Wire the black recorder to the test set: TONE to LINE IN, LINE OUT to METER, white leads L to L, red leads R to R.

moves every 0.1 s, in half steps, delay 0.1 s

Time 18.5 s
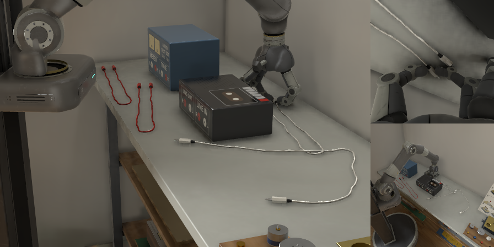C520 R560638672506600507424500565013t500479658i530624657m500515660r470622660e478513648

Rt500499500m500498500
Rt500501499i500499501m500498499r500502498
Rt500502498i500494505m500496497r500498502
Ri500493506r500494505
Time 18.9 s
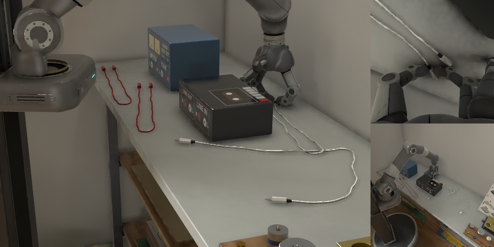C520 R560638672506600507424500565009t500480657i530621659m500512659r470620661e478513648

Rt500504498i500492506m500495497r500492506
Rt500504499i500492506m500495498r500492506
Rt500504499i500492506m500495498r500494504
Ri500492506m500494497r500497502
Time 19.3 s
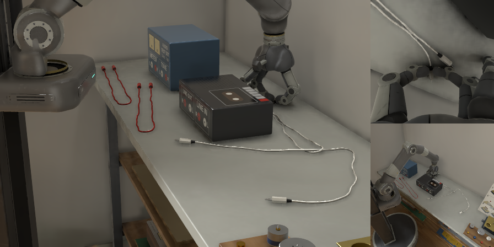C520 R560638672505600507424499565006t500482657i530617663m500511659r470611668e478513647

R501502497t500504498i500492505m500493496r500498501
Rt500505498i500492505m500492496r500499501
Rt500506497i500492505m500491495
Rt500507497i500492505m500490495
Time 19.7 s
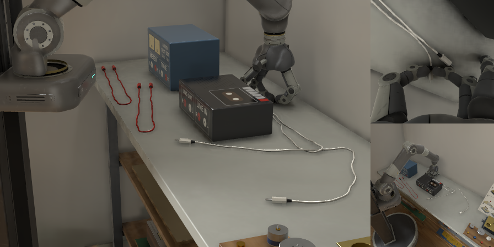C520 R560638672505600508424498565005t500482657i530613665m500511659r470608670e478513647

Ri500492505
Rm500489495
hold
hold
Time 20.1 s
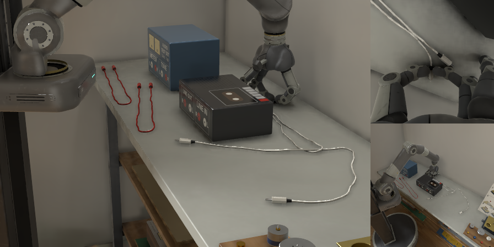C520 R560638672504600508424498565005t500482658i530613666m500511660r470609670e478513647

R501502497
R501496497
R501482497498502496500
R498464496499504498500i500492505
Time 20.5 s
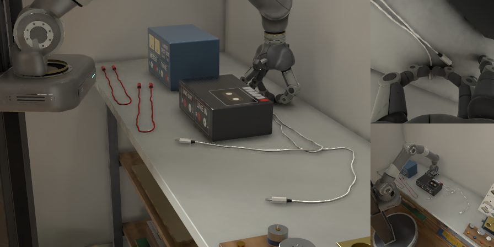C520 R560636672505600507425499566005t500482658i530608669m500511660r470608670e477512647

R495442491499508498500t500505498i500492504m500493496r500499500
R495426482497514499500t500503499i500492504m500495497
R497420463498524501500i500494503r500501499
R499422442500536500500
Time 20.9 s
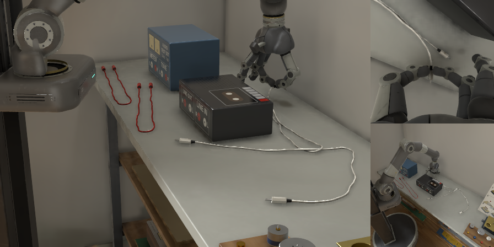C520 R559621667506600506433500574005t500482658i530599673m500511660r470603674e470505646

R502426418500548500500t500504498i500496502m500494496
R504430403500554500500t500505497i500497502m500492495
R507434397500558500500m500491495
R508438394499560503500t500506497m500490494e485488488
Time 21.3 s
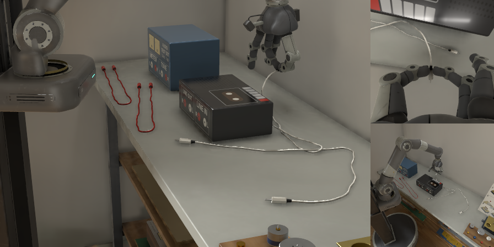C520 R560605647509600503467500595005t500482658i530596676m500511660r470603673e463499641

R510442393499564503500t500507496m500489493e493496490
R512448394500568500500e500500487
R514456389500572500500i500499500e509506486
R516460388498576501500
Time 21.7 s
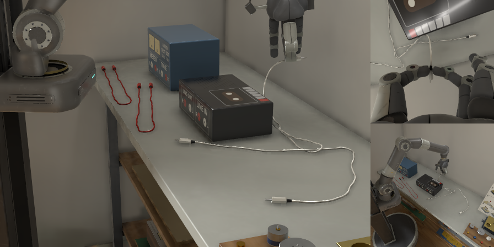C520 R563593623509600499519499598005t500482658i530595676m500511660r470603673e463498638

R517464390498578501500
R516464388500578500500
R511466388500576500500
R503468390498576501500
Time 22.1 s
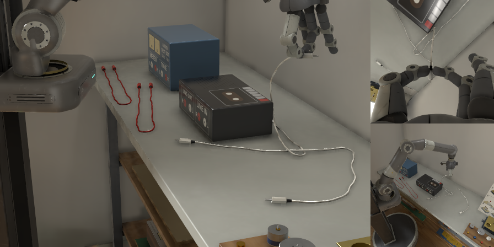C520 R566584595505600494577500564005t500482658i530594676m500511660r470603673e469503633

R484472396498578501500
R466476400499578498500
R449480402499578498500
R442484406500578500500
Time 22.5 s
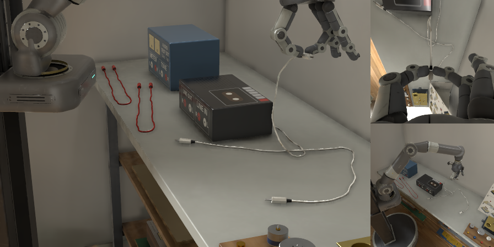C520 R559580575502600492599500516005t500482658i530594676m500511660r470603673e471506627

R438486408500578500500
R437486409498576501500e504506482
R430486413498576501500e502504483
R423490421500576500500e495498482
